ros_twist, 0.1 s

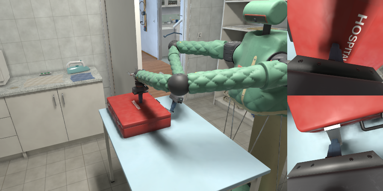R 517 -248 84, 34 7 -94, 17 -99 -1, 0. L 724 -381 118, 1 0 -100, 99 17 1, 0. Base. Camera 957 1034 808, -16 -90 -41, -98 20 -4

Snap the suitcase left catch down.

right_twist: {linear: {x: 0.019, y: 0.011, z: -0.029}, angular: {x: 0.00, y: 0.00, z: 0.00}}
right_gripper: {position: 0.000}
left_twist: {linear: {x: 0.000, y: 0.000, z: 0.000}, angular: {x: 0.00, y: 0.00, z: 0.00}}
left_gripper: {position: 0.000}
cmd_vel: {linear: {x: 0.000, y: 0.000}, angular: {z: 0.00}}
